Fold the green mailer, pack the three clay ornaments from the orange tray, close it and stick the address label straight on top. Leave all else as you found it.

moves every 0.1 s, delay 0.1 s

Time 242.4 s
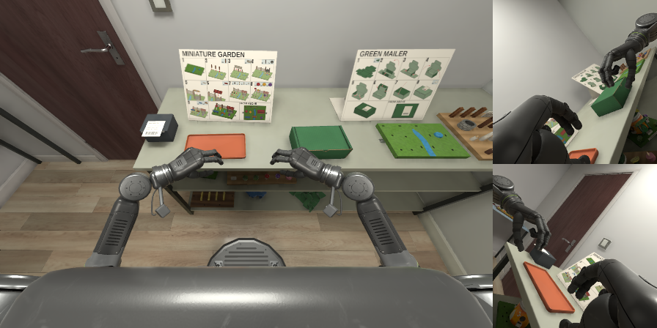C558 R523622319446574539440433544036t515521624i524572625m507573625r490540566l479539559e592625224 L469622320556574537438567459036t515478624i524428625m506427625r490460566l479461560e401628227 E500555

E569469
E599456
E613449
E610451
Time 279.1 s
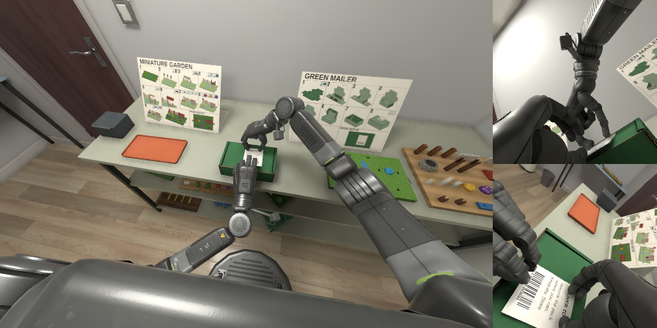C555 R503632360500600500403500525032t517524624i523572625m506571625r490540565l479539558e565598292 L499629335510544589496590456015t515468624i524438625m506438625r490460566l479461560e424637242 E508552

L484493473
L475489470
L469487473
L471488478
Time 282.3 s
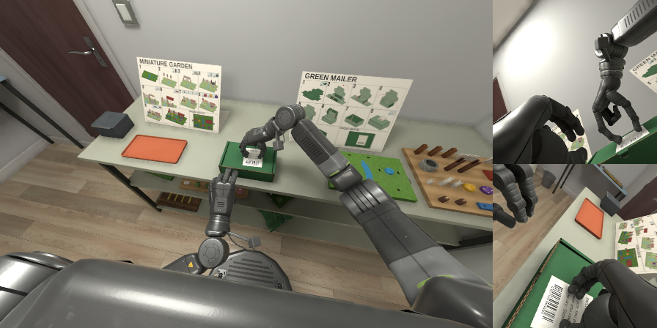C555 R501632350500600500403500526036t515521624i524572625m506573625r490540566l479539559e570603287 L483623318510544589495590456015t515468624i524438625m506438625r490460566l479461560e407631229 E508552

R498488487
R496495479m500499500
R497504482
R499511491
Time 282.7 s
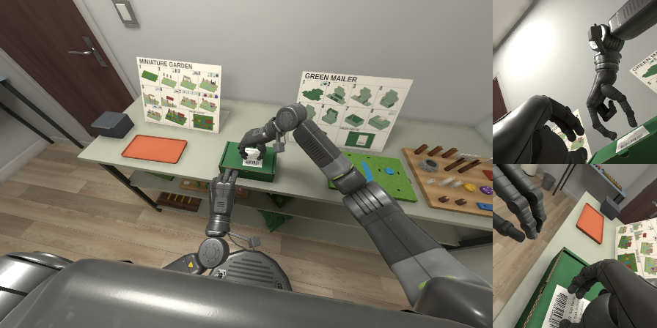C555 R500629344499600501403499526036t515521624i524572625m506573626r490540566l479539559e572605285 L483622318510544589496590456015t515468624i524438625m506438625r490460566l479461560e407631229 E508552

R500513498499500500500
R501513500499500499500
R501508501
R501509500499500498500
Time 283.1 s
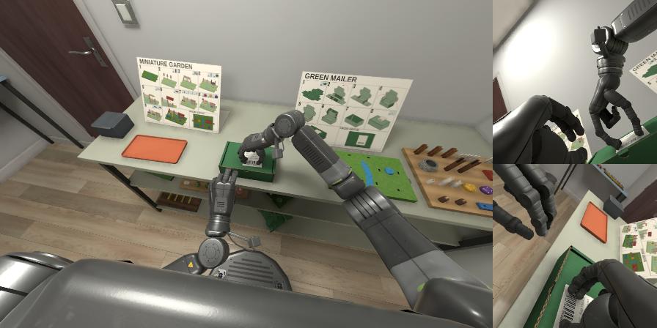C555 R500633344500600501403500526036t515521624i524572625m506572625r490540566l479539559e572606284 L483623318510544589496590456015t515468624i524438625m506438625r490460566l479461560e407631229 E508552

hold
Rm500502501
hold
hold
R502503500500500501500t500494500i500508500m501509501 Lt500506500i500494500m500494500
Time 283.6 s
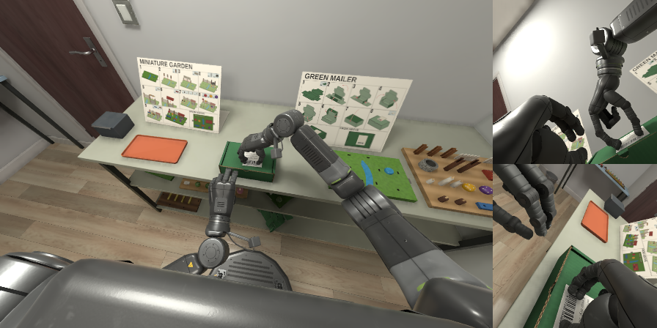C555 R500633344501600500403500526036t515521624i523572625m506571624r490540566l479539559e572606285 L483623318510544589495590456015t515468624i524438625m506438625r490460566l479461560e407631229 E508552

R502496500t500486500i500515500m501517501 Lt500511500i500489500m500489500
R502481500500500502500t501478500i500521500m501525500 Lt500515500i500485500m500484500
R506467498501501502500t500484500i500512500m500519499 Lt500517500i500483500m500483500
R521469489503505506500t500494500i500504500m499505500 Lt500514500i500487500m500487500
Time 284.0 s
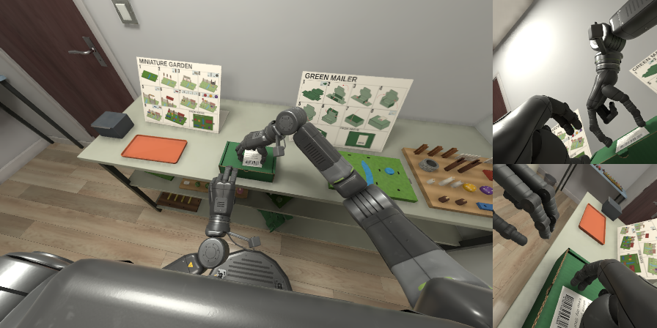C555 R501626343498600501404498526076t515502624i524592625m507595625r490540566l479539559e574604284 L483623318510544589496590456047t515484625i524422625m506422625r490460566l479461560e407631229 E508552

R536480480505508511500t500501500m499496500e543512469
R546490474506509514500
R548495473506510515500m500497500
R548497473506510515500
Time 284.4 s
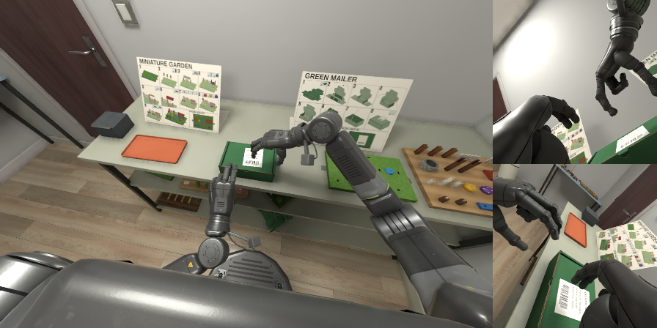C555 R517620334481597511410478537073t515503624i523591625m506591625r490540566l479539559e592611267 L483622318510544589495590456062t515492625i524415625m506415625r490460566l479461560e406631229 E508552

R547497473506510514500
R547497474506510514500
R545498475506510514500
R540498478505509512500
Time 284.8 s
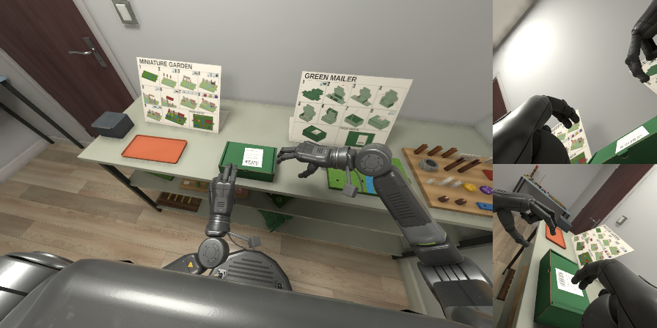C555 R536618323464590525423456547073t515503624i523591625m506591625r490540566l479539559e607613238 L483622318510544589495590456062t515492625i524415625m506415625r490460566l479461560e406631229 E508552

R532499482504507510500e511497450
R518499491502504506500
R506500498
hold
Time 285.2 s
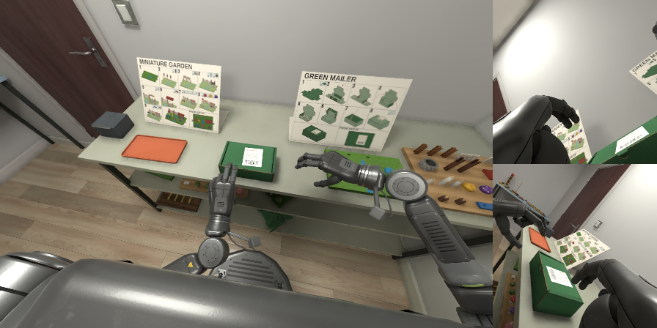C555 R545617318457585531431447550073t515503624i523591625m506591625r490540566l479539559e610612225 L483622318510544589495590456062t515492625i524415625m506415625r490460566l479461560e406631229 E508552

hold
hold
hold
R499501502 L499500500
hold
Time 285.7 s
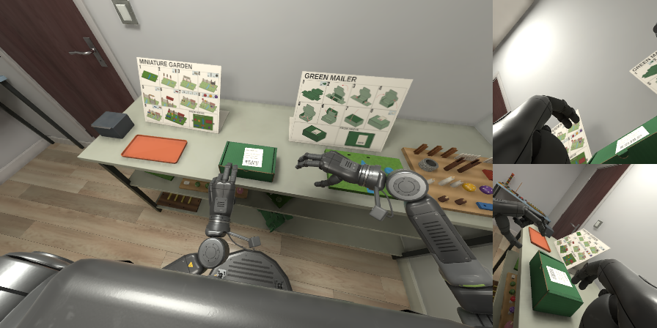C555 R545618318457585531431447550073t515503624i523591625m506591625r490540566l479539559e610612225 L483622318510544589495590456062t515492625i524415625m506415625r490460566l479461560e406631229 E508552

hold
L499500501
hold
hold
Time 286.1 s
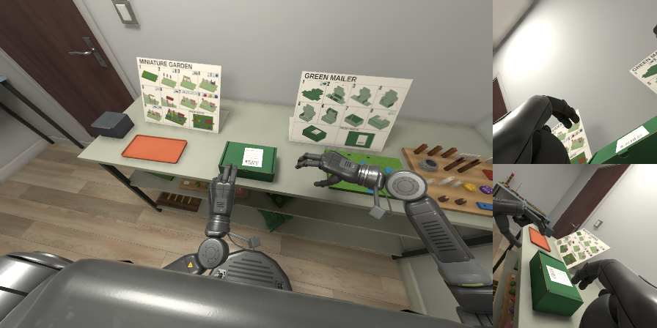C555 R545618318457585531431447550073t515503624i523591625m506591625r490540566l479539559e610612225 L483622318510544589495590456062t515492625i524415625m506415625r490460566l479461560e406631229 E508552

hold
hold
hold
hold
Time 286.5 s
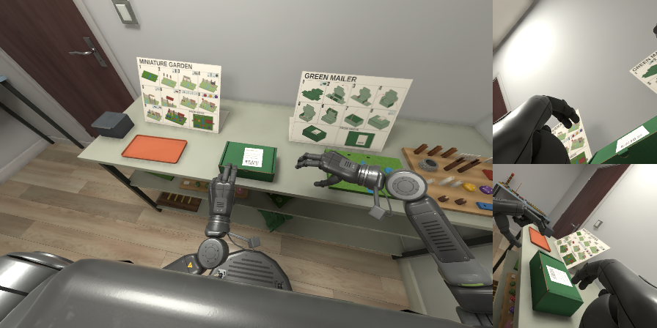C555 R545618318457585531431447550073t515503624i523591625m506591625r490540566l479539559e610612225 L483622318510544589495590456062t515492625i524415625m506415625r490460566l479461560e406631229 E508552

done
